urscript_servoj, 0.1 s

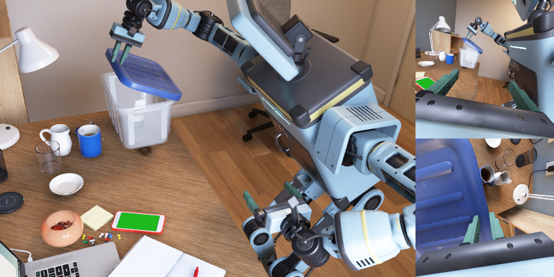R joints 149 78 -94 93 -89 89 -74, 530 -516 1057, 42 0 -91, 91 0 42, 22. L joints 34 103 -33 129 13 59 -128, 318 237 978, -1 -100 0, -100 1 0, 110. Torso joints 348. Camera 853 1032 1756, -34 -76 -55, -92 38 4
servoj([2.5923, 1.3545, -1.6339, 1.6304, -1.5600, 1.5488, -1.2923]) # right
rq_move(205) # right
servoj([0.5936, 1.8048, -0.5747, 2.2578, 0.2275, 1.0354, -2.2279]) # left
rq_move(0) # left
set_torso([0.348])

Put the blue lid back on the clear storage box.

servoj([2.5685, 1.3118, -1.6413, 1.5720, -1.5542, 1.5447, -1.3073]) # right
rq_move(255) # right
